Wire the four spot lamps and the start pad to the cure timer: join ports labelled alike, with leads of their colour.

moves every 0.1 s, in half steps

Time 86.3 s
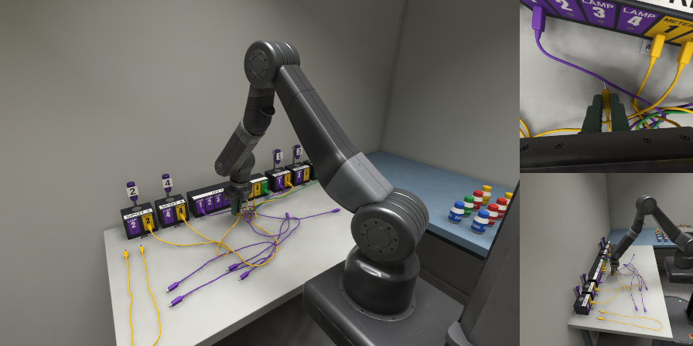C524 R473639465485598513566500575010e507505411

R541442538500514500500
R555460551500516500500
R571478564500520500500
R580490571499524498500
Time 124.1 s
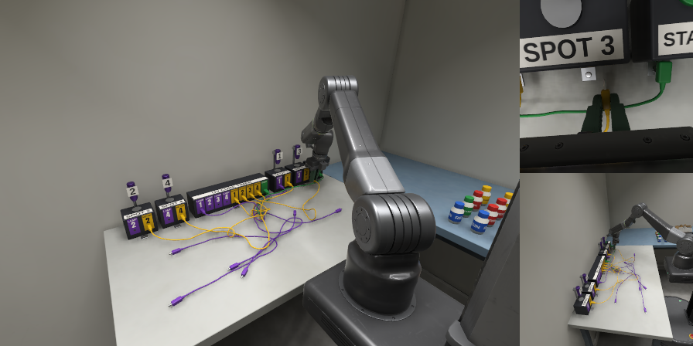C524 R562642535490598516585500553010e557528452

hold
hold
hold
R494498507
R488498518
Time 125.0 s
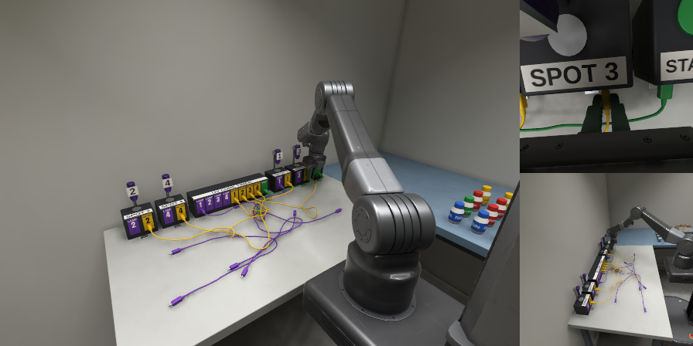C524 R558642540490598516585500553010e555532454

R485498521
R487498520
R487498520
hold
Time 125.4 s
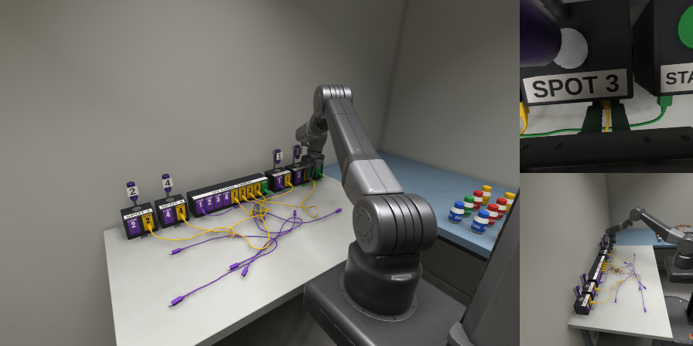C524 R557642542490598514585501553010e554535455

hold
R497498503
R502498495
R501498493
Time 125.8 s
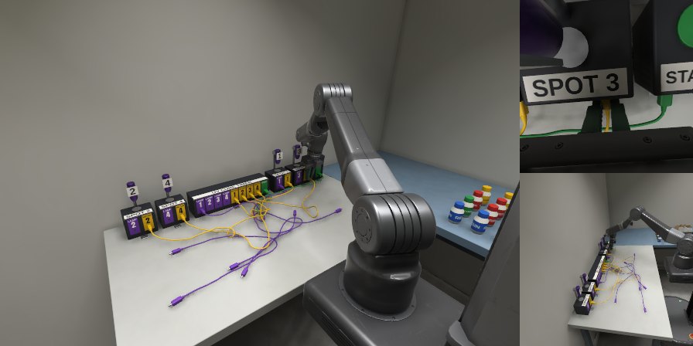C524 R557642542490598516585500553010e554533455

hold
hold
R500498494500500500516
hold
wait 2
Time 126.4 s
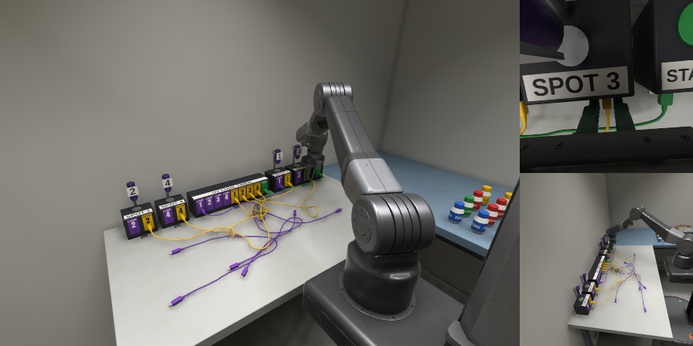C524 R557642541490598517585500553027e554532454

hold
hold
R501488491
R503470480
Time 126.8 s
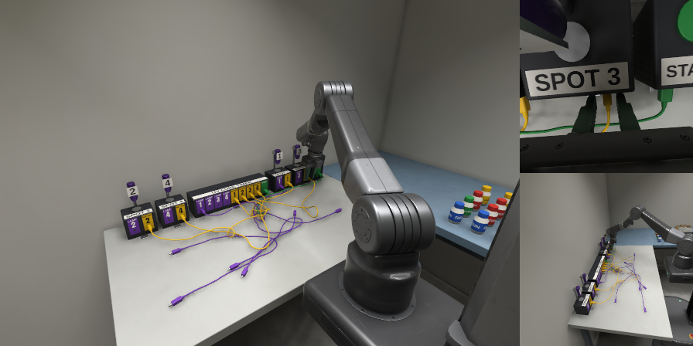C524 R558640540490598517585500553026e554531454

R499460460500502500500
R488464438500508500500
R474476420500516500500
R464490409500524500500
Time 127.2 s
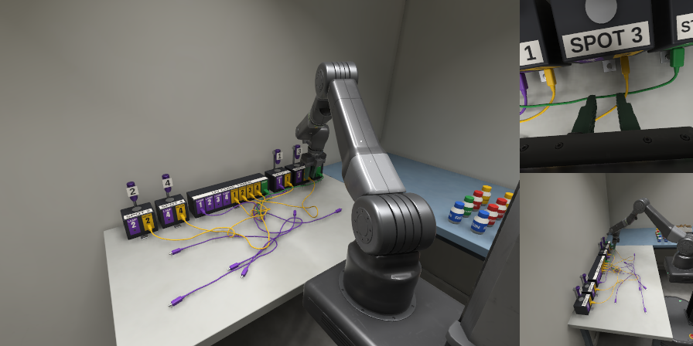C524 R554634526491598518589500545026e553518446

R460500404500528500500
R460502404500532500500
R460500404500534500500
R460500404500536500500
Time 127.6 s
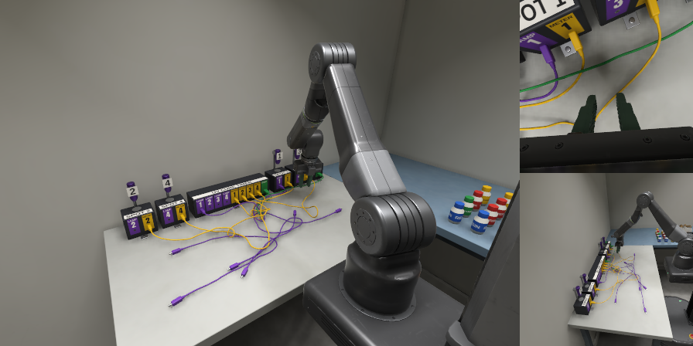C524 R545635505496598520598500521026e546507435

R460504404500536500500
R460506404498534501500
R460510406498532501500
R461512408500530500500
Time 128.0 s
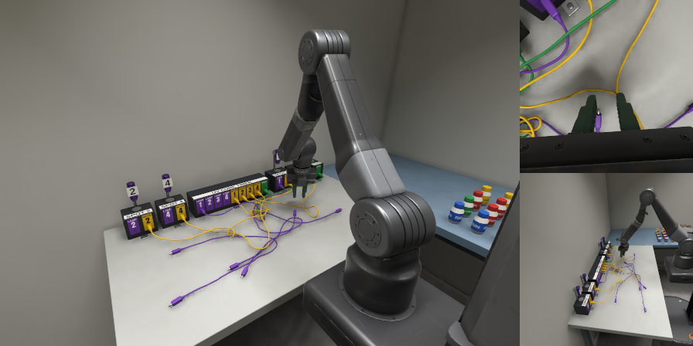C524 R536637484501598520600500496026e538500426

R466512419500524500500
R475510437500514500500
R485506463500508500500
R496502484
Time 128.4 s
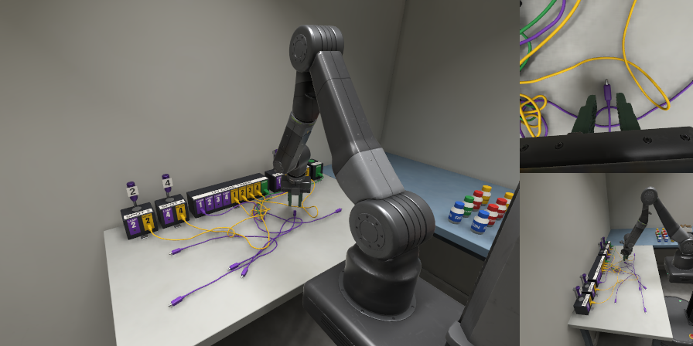C524 R531638473503598520599500486026e532498421

R500500496
hold
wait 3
R502500499
hold
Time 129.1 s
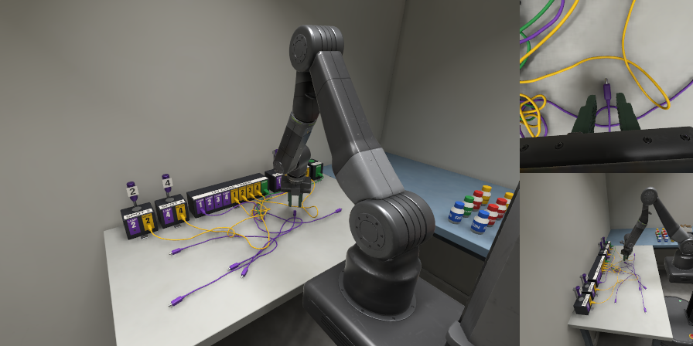C524 R531639473503598520599500486026e532498421

hold
hold
R502518499
R504536499
R504536499
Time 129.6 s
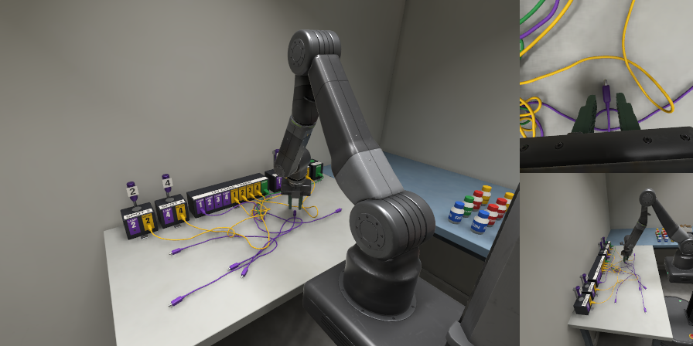C524 R532643473503598520599500486026e531501424

R502528499
R501522497
R501518497
hold
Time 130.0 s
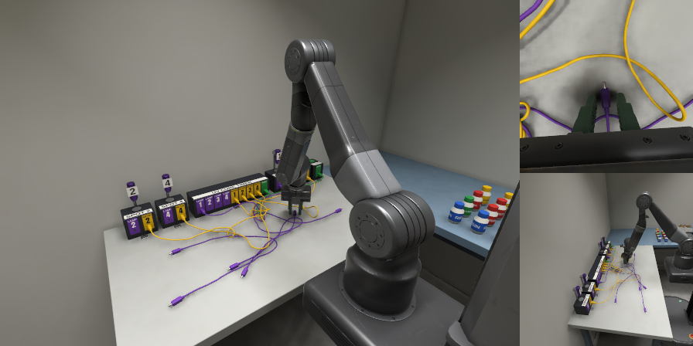C524 R532649473503598520599500486026e530505428

hold
hold
R499500498500500500473
hold
hold
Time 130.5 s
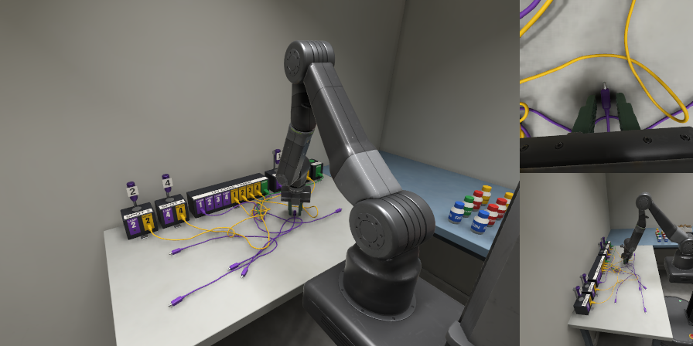C524 R532649473503598520599500486026e529506428

hold
hold
hold
hold
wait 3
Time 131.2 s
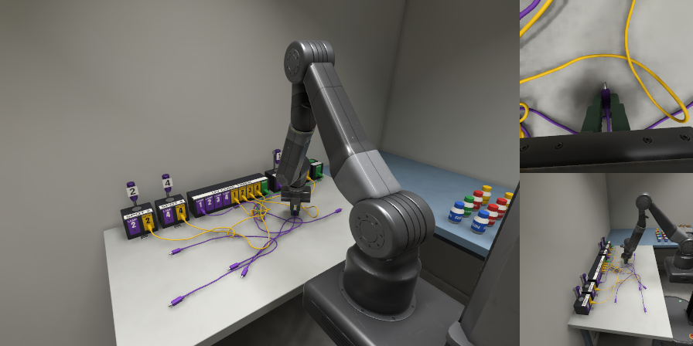C524 R532649473503598520599500486010e529506428

R497474497
R491446493500498500500
R480426487500492500500
R470420484500486500500
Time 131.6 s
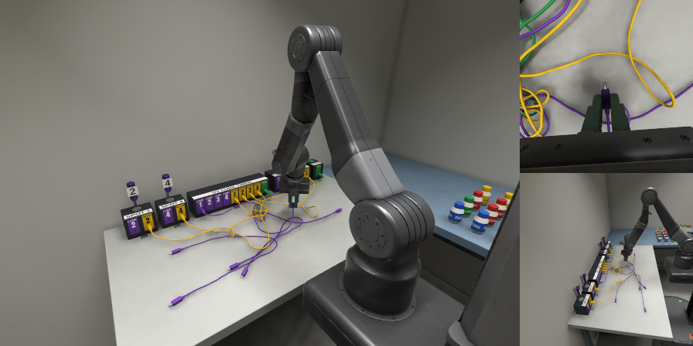C524 R528637471502598520599500490010e531498420

R458426480500482500500
R447438474500482500500
R432456469500480500500
R419470465498476501500
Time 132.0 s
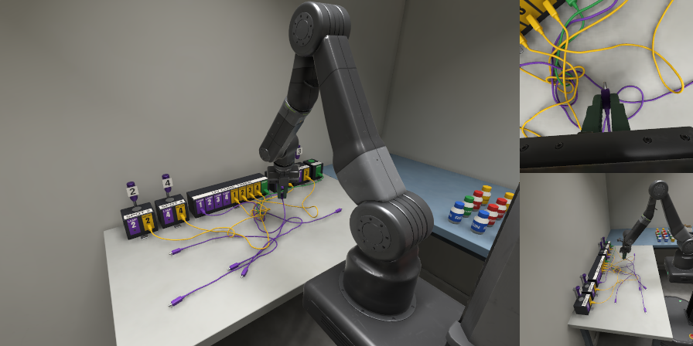C524 R515625465499598520600499505010e530490407

R410484463498472501500
R402494464501470502500
R396500472501470502500
R396502481500470500500
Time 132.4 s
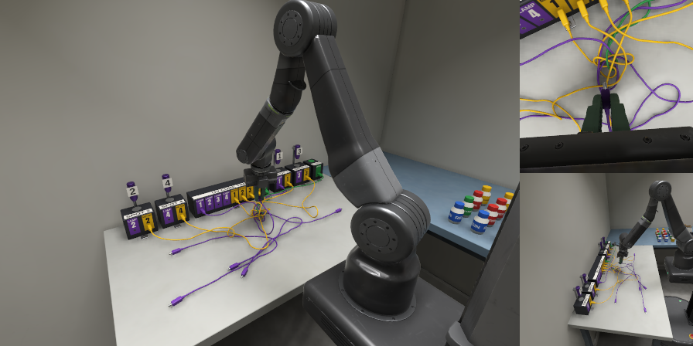C524 R493623459495598520596500528010e522490401

R397508500500470500500
R401514516499472503500
R411522531499476503500
R421530540501480502500
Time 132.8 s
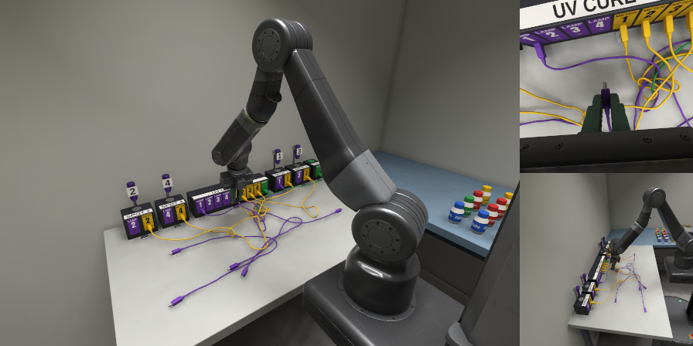C524 R471628464491598518589500546010e511497403

R432546540500484500500
R443558536500488500500
R464556527501492502500
R479546517
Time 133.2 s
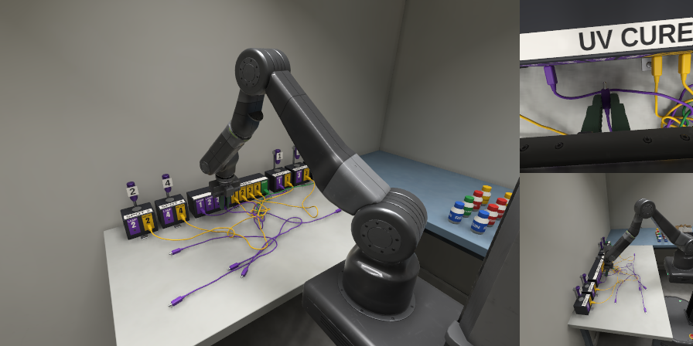C524 R461639470490598517585500553010e500510411

R492524507
hold
hold
R502498499
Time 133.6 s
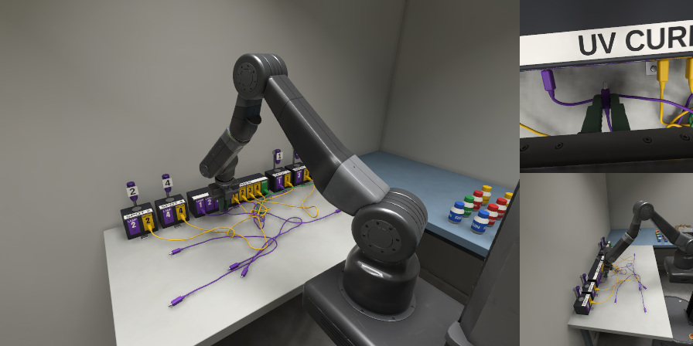C524 R460642471489598517585500553010e499513412

hold
hold
hold
hold
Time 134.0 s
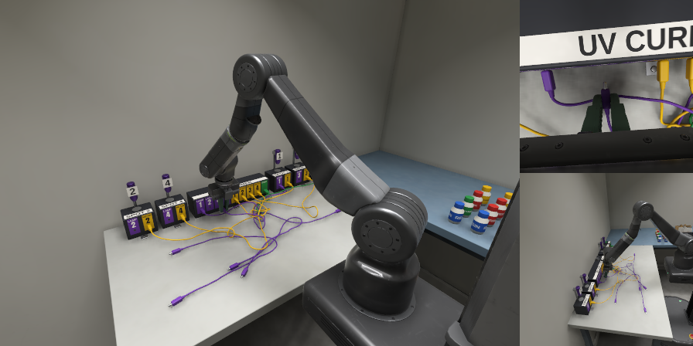C524 R459642471489598517585500553010e499513413

hold
hold
hold
hold
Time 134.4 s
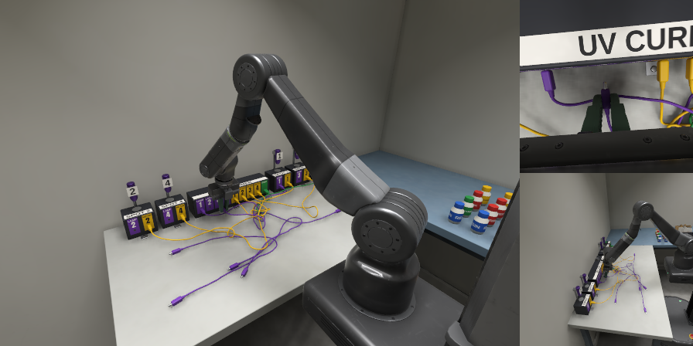C524 R459642471489598517585500553010e499513413

hold
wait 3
R495498509
R490498519
R486498525
